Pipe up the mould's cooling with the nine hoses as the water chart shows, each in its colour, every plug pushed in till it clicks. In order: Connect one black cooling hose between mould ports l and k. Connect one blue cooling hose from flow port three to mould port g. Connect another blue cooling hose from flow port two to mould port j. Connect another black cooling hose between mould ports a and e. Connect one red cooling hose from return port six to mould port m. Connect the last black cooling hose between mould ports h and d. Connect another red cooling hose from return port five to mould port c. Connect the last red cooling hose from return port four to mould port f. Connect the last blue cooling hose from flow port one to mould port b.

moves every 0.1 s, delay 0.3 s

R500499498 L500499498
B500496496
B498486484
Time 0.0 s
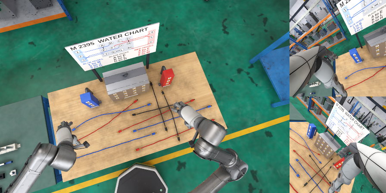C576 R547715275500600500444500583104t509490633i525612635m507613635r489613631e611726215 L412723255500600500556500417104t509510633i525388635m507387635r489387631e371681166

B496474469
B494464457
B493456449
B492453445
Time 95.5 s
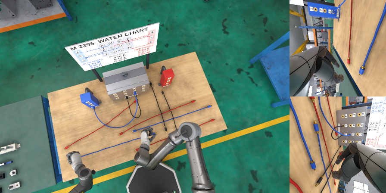C576 R517814260569565532457501590014t515529635i516572636m507547580r489543571e564739258 L373814216425564487517501401014t515471634i516428635m507453580r489457571e368740133

R501506499e491498498 L503506500
Re499498500 L502501499
hold
hold
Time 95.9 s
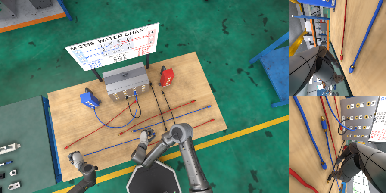C576 R517824259573564523470500595014t515529635i516572636m507547580r489543571e553738256 L372823214427564478529500404014t515471634i516428635m507453580r489457571e369748138

hold
hold
L501498500
hold
L501499500
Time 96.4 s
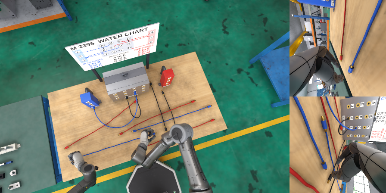C576 R517823259573565523470501595014t515529635i516572636m507547580r489543571e552738256 L372824214427564478529500404014t515471634i516428635m507453580r489457571e369749139

hold
hold
R501501500 L501500499
R501508499500501500500e492499498 L502507498500499500500
R500516498500502500500e482500495 L502515498
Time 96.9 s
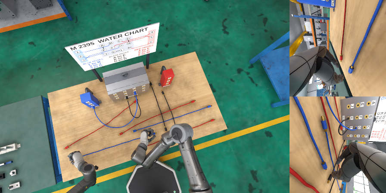C576 R517823259573565523470501595014t515529635i516572636m507547580r489543571e552738256 L372824214426564478529500404014t515471634i516428635m507453580r489457571e369749139

R499520498500502500500e480502494 L501520498
R500521499t500503500i500497500e481502494 L501521498t500499500i500502500
R501516499t501506500i500494500e486504495 L501516499t501496500i500505500
R501510499t501506500i500494500 L502509500500500500500i500505500
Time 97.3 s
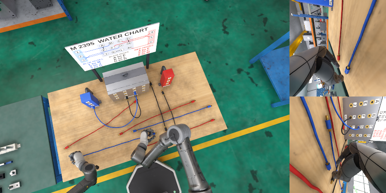C576 R517829258574564521472501596014t515529635i516572636m507547580r489543571e549738255 L372828214427564477530500405014t515471634i516428635m507453580r489457571e369751140

R502505499500500501500t501506500i501493500 L502503499t500496500i500505500
Rt501505500i501493500 Lt501496500i501505500
Rt501506499i501492499 Li501506500
Rt501503499i501495499 L500500500t501496500i501507499
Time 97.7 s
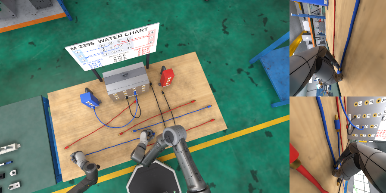C576 R517835258574564521472500596006t516535635i516567636m507547580r489543571e543739253 L372835214427564477530500405009t516467634i516432636m507453580r489457571e371756141

Rt502519493i504479492m500500499r500500499 Lt500501500i501508499
Rt504534484i507464482m500500496r500500497 Lt501485495i503518494m500500499r500500499
R501500499t506544476i510454472 L501499499t504468486i507532484m500500497r500500497
R500497498t505542477m500500497r500500497 L502496499t506456476i510542473m500500496
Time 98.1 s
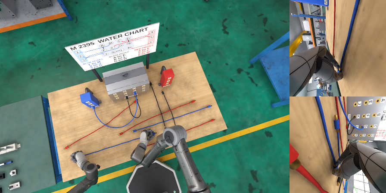C576 R517835258573564521472500596003t516537635i517565637m507547580r489543571e543739253 L372835214427564477530500405004t516464634i517435636m507453580r489457571e371756141

R499492498t505541477i510454471m500500497r500500497 L504490499t506457477i509541474r500500497
R497486498t505538480i510456474m500500497r500500497 L505485500t505460479i508539477m500500497r500500497
R497484498t503531486i507462481m500500497r500500497 L506483501t504468486i507533483m500500497r500500497
R498485498t502523491i506469486m500500497r500501497e492484498 L505484501t502476491i505527488m500500497r500500497
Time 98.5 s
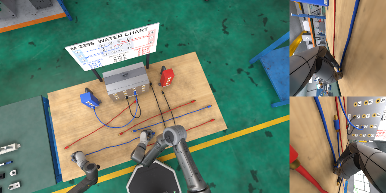C576 R517834258574564521472500596000t517540634i517565636m507547576r489543568e543739253 L372834214427564477530500405001t516463634i517438636m507453576r489457568e370756141

R499490499t501518493i504474489m500500497r500501497e492486498 L504490500t502480493i504522491m500500497r500499497
Rt502522492i505473489m500500497r500501497 Lt502480493m500500497r500499497
Rt502520493i501476490m500500497 L501499500t502479492i503521491m500500497r500499497
Rt502521492m500501497r500501498 Lt502479493m500500497
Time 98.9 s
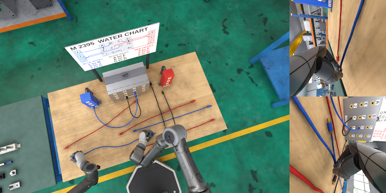C576 R515828258573565521472500596001t517539634i517564636m507548572r489544563e542733253 L374828214427564477530500405002t516463634i517437636m507453573r489456565e370753141

Rt503522492r500502499 Lt503480493i499522491m500499498r500499498
Rt504522492i490479490
Rt505522492i489478489
Rt506522492i494476489
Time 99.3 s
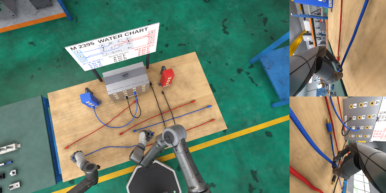C576 R515828258573565521472500596000t517539634i533559635m507548568r489545561e542732253 L374828215427564477530500405002t516463634i522437636m507452569r489455561e370753141

Rt507524491i504479492
Rt507524491
Rt507523491i502478491
Rt507523491i501477490
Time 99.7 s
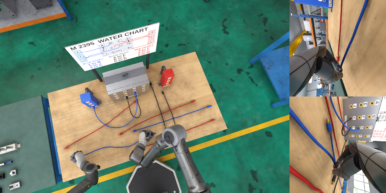C576 R515828258573565521472500596002t516537635i518563636m507549568r489547560e542732253 L374828214427564477530500405003t516463634i519437636m507452568r489454560e370753141

Rt507522491
Rt507523492i503478491
Rt507523491
Rt507523491 Lt505479493m500500499r500499500
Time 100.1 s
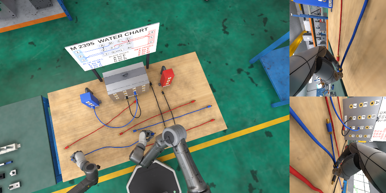C576 R515828258573565521472500596002t516538634i517563636m507549568r489547560e542732253 L374828214427564477530500405003t516463634i519437636m507452568r489454560e370753141

Rt507523491
R500496500t507523491 L502496500t505479492i501521491
R497485501500498500500t507523491 L503485503500502500500t506479492
R495473504500495500500t507523492 L505472507500505500500t506479492
R492461506500492500500t507523492 L507460511500508500500t506479492e497475500
R489454508500490500500t507523492 L510454515500510500500t506479492
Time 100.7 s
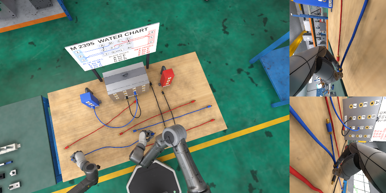C576 R515827258573565521472500596002t516538634i517563636m507549568r489547560e542732253 L374827215427564477530500405003t516463634i518437636m507452567r489454560e370753141

R486454511500488500500t507523491e507459496 L511453519500512500500t506480492
R483457513500486500500t508527489i505474489e508461495 L512456522500514500500t506477491i505524490
R481461515500484501500t508531486i506470486e511466495 L513460525500516499500t506473489i505528488
R480465516500483501500t508535483i507466482 L515465527500517499500t507469486i507531484
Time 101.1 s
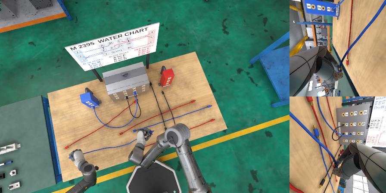C576 R511812261571564529461500592002t516538634i517563636m507549568r489547560e544719253 L377812220425564485519500402002t516463634i517437636m507452567r489454560e368743140

R480472516500482500500t509539480i508462479 L515471527501518500500t507465483i507535481
R480478517500482500500t509542477i509459475 L514477527501518500500t508461480i509539478
R480483517500482501500t510544475i510457473 L513483527500518499500t509458477i510542475
R481489517500482501500e514493501 L514488527500518499500
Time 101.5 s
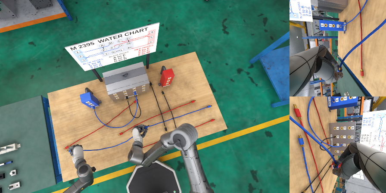C576 R501794268561565545440500580001t517538634i517563636m507549568r489547560e549703251 L382795232424565503496499400002t516462634i517437636m507452567r489454560e368733139

R481494517500482501500t509542476e512497502 L514492527501518499500t508458477i510542474
R481497517500482501500 L513497527501518499500t508459477
R481500517499482501500 L513499527501518499500
R481502517499482501500 L513501528500518500500
